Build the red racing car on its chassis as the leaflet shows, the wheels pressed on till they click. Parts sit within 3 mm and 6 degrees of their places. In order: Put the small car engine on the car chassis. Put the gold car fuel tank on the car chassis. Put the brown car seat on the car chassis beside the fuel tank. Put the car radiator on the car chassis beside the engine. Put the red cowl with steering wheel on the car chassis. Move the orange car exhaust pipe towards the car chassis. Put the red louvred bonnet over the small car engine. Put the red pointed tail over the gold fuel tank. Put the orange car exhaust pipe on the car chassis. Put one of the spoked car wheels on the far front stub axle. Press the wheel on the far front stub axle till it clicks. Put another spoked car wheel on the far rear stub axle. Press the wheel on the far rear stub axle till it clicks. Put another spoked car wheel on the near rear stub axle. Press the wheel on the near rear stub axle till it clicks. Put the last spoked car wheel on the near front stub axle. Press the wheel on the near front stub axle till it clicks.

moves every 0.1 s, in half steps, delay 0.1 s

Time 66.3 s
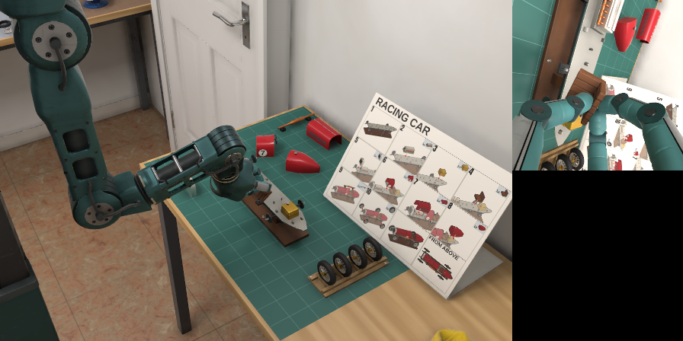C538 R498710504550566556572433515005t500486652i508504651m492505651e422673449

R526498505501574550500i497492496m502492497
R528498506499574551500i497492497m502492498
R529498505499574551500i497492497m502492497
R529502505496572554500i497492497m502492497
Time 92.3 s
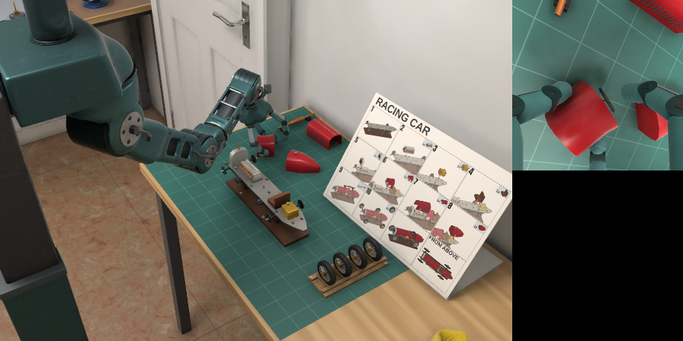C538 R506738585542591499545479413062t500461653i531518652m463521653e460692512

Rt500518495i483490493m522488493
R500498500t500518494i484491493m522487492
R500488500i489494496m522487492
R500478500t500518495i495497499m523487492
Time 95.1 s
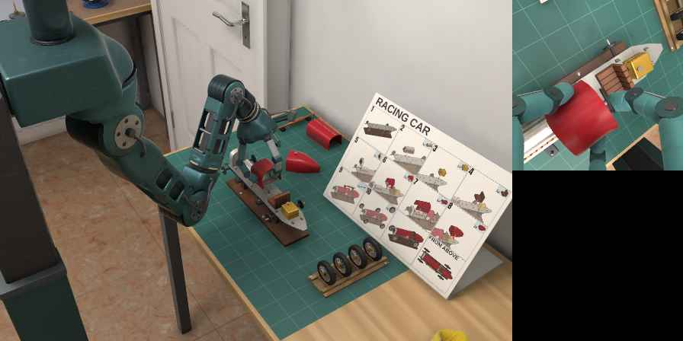C538 R504716519525591468452483414048t500463653i518510648m465520653e455710488

Ri495498498m521485492
R500504500i495498498m520484492
Ri495498498m520484492
Ri495498498m520484492
Ri495498498m520484492
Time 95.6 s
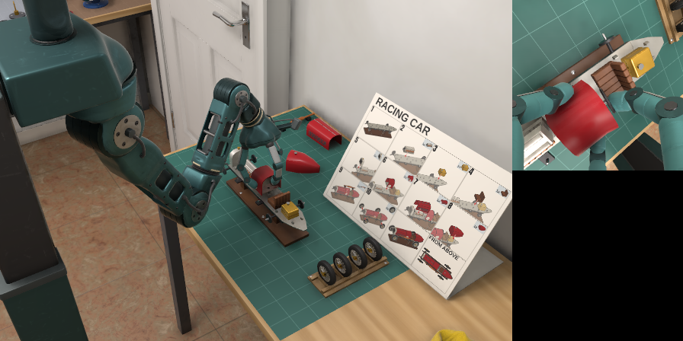C538 R504718518521591465451479416048t500463653i518510648m465520653e456710487

R502500499i495498498m520484492
R502502499503500500500i495498498m520484492
R502506499i495498498m520484492
R502510499i495498498m520484492
R500512500i495498498m520484492
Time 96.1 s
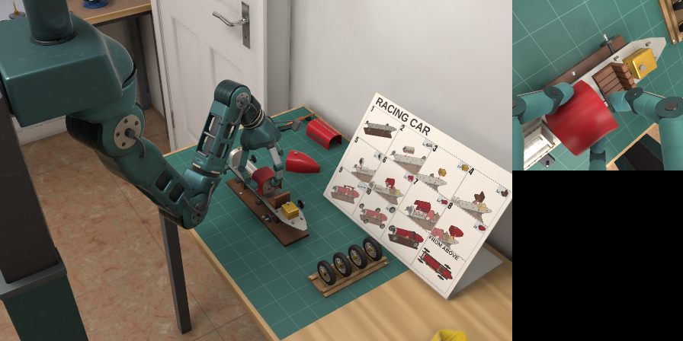C538 R504719518521592466451480415048t500463653i518510648m465520653e456710486

R500510500i495499499m520484493
R498508501500498500500i495499499m520484493
R500506500i495499498m520484492
Ri495498498m520484492
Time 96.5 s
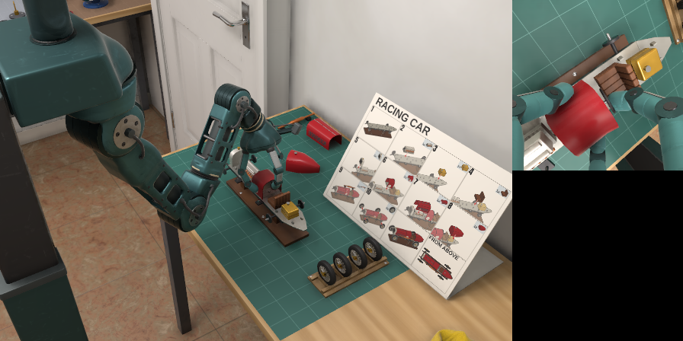C538 R504721518522591466451480415049t500463653i518510648m465520653e455711485

Ri495499498m520483492
Ri496499498m520483492
Rt500513497i497499499m514488496
R500500500t500504499i499500500m504496499
Rt500499500i501500500m499500500
R500500500t500499500i501501500m499501500
Rt500498500i502501500m499501500
Rt500498500i502501500m498501500
Rt500494500i509505502m495503500
Rt500489499i518511503m490506499
Rt500492500i519511504m493504500
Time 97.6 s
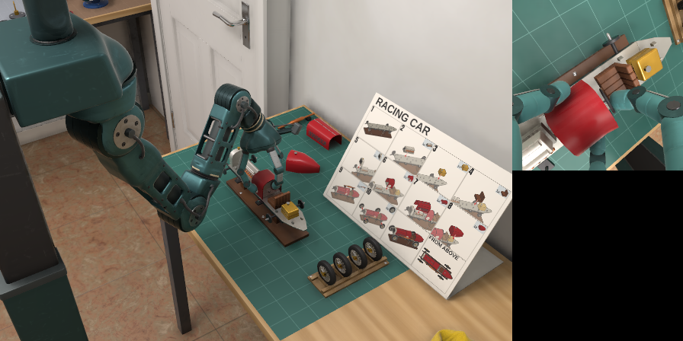C538 R504721518522592466451480415057t500459653i521512648m462522653e455711485

Rt500496500m497502500
Ri508504501m502499500
R500488500502500499500t500501500
R500472500505500493500
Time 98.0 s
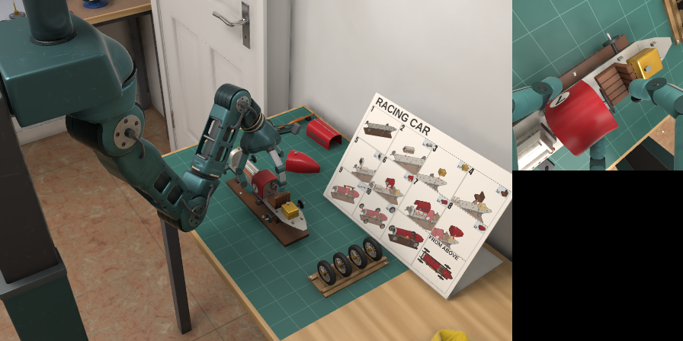C538 R504721518522592466451480415081t500451653i539523652m456525653e455711485

R499446498511498486500
R497424497518498478500
R497420497520498476500
R499434498518498478500
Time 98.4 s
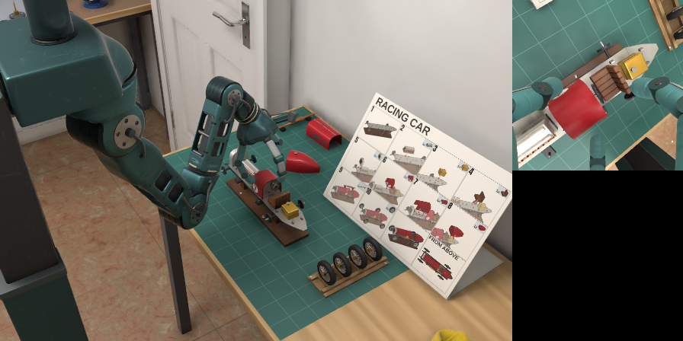C538 R504711518531591474451492413080t500451653i541524652m458524652e455710487

R499460498510498484500
R500484500505500493500
R500498500502500499500
hold
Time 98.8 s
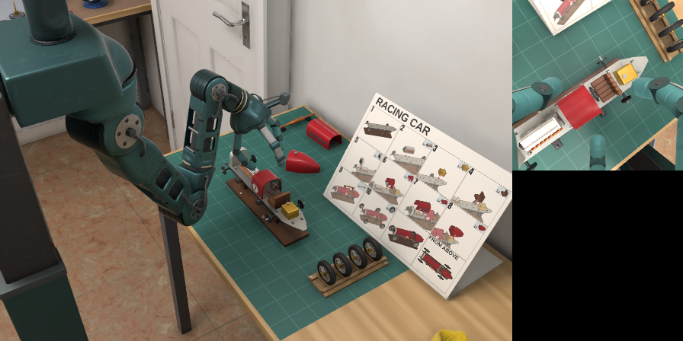C538 R504701518542589483452505413080t500451653i541524652m458524652e455710488

hold
B501500503
B504500511
B508500524
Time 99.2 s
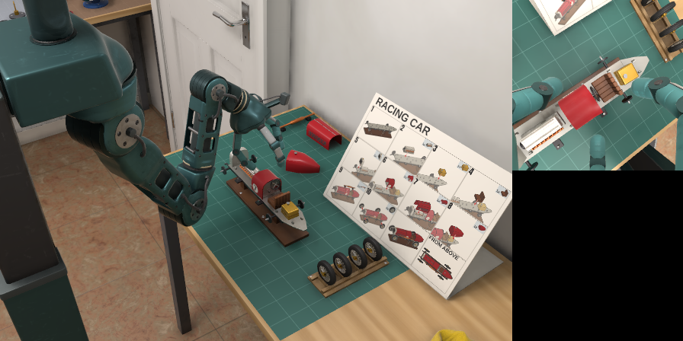C538 R504701519542589483452506412080t500451653i541524652m458524652e455710488

B512500536
B516501546
R500500503 B519501554
R499500503 B521501562
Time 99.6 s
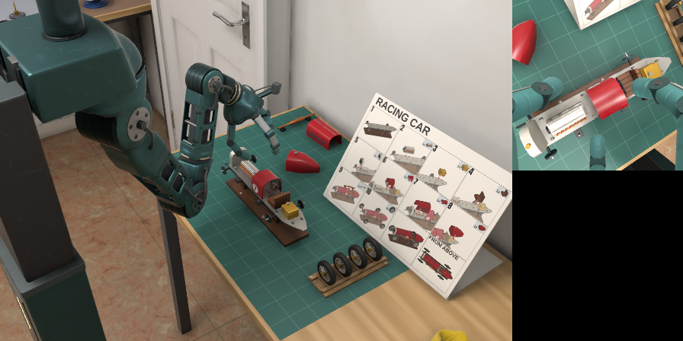C538 R500701532543589488463506407080t500451653i541524652m458524652e454710495

B523501569
B525502575
B526502578
R499500503 B527502578
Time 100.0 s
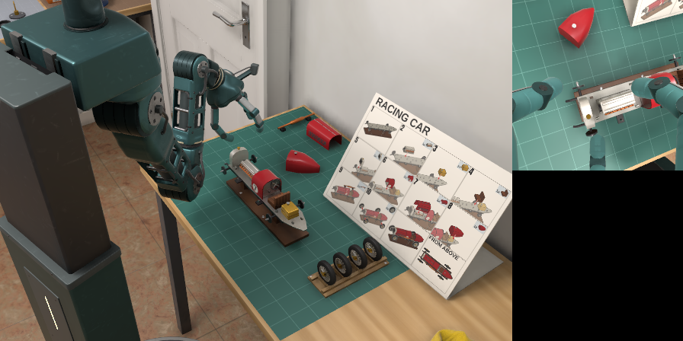C538 R487701554545589497483505402080t500451653i541524652m458524652e451710508

B526502577
B525502576
B524502572
B523502566
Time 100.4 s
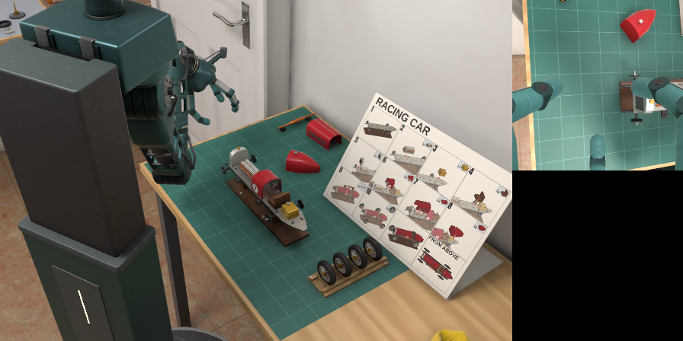C538 R469701575544589508506505400080t500451653i541524652m458524652e445710521

B520501559
B517501551
B514501541
B510501531
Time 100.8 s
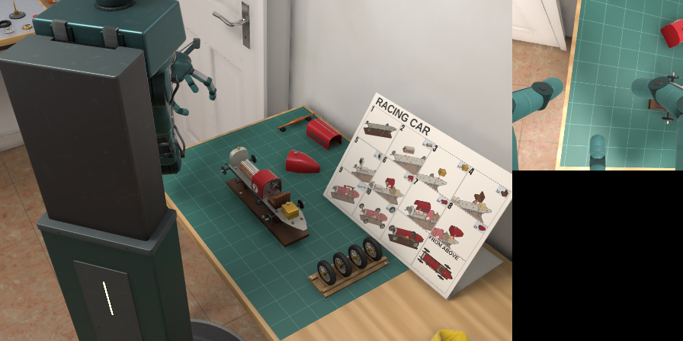C538 R454702587542589515523505403080t500451653i541524652m458524652e438710531

R502500498 B506501519
hold
hold
R502498498
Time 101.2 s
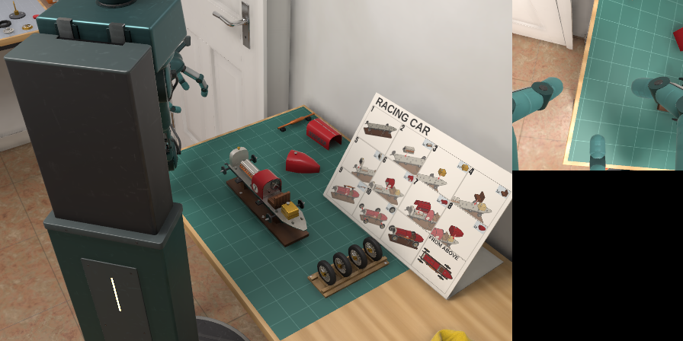C538 R449702590542589517527505404080t500451653i541524652m458524652e435710533

hold
R500500500
hold
hold
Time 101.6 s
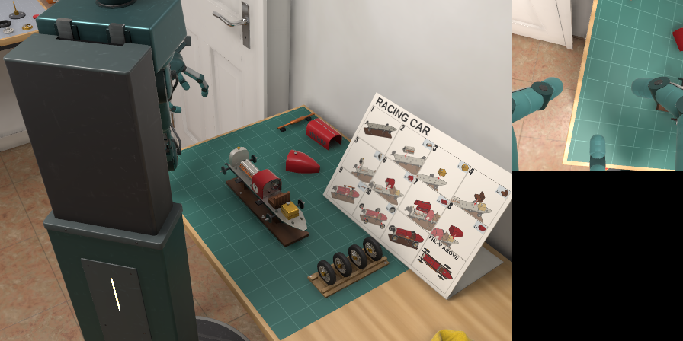C538 R449701589542589517527505404080t500451653i541524652m458524652e435710533

hold
E492499
E470497
E438493
E404490
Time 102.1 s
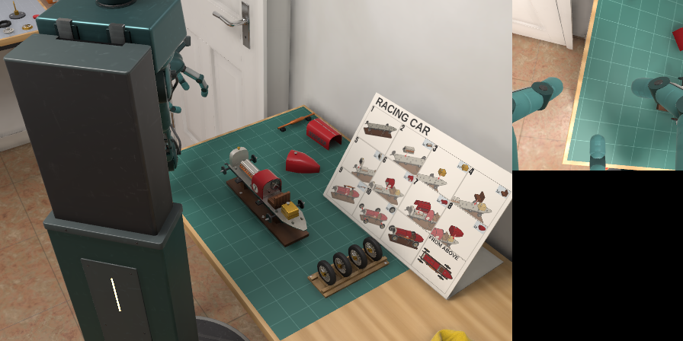C538 R449701589542589517527505404080t500451653i541524652m458524652e435710533

E376486
E359485
E354484
E360485
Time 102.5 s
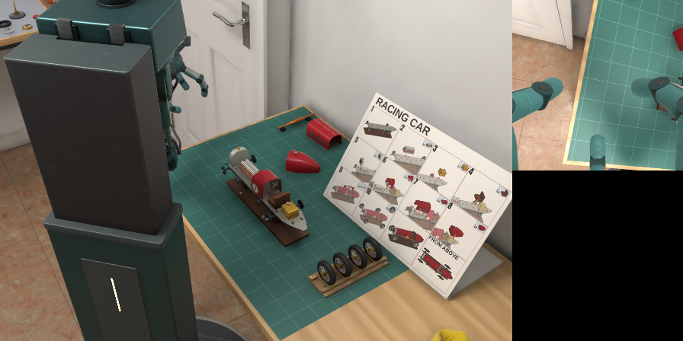C538 R449701589542589517527505404080t500451653i541524652m458524652e435710533

E379487
E409490
E445494
hold
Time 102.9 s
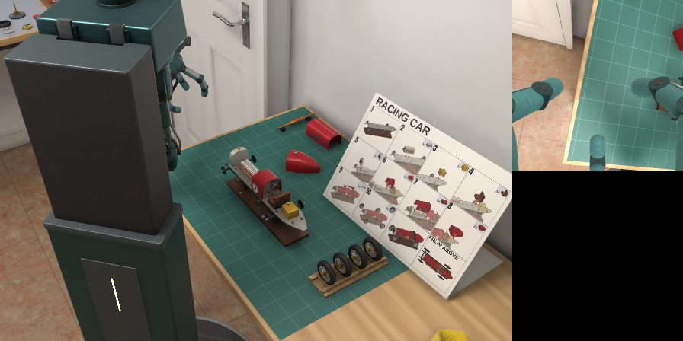C538 R449701589542589517527505404080t500451653i541524652m458524652e435710533

hold
hold
hold
hold
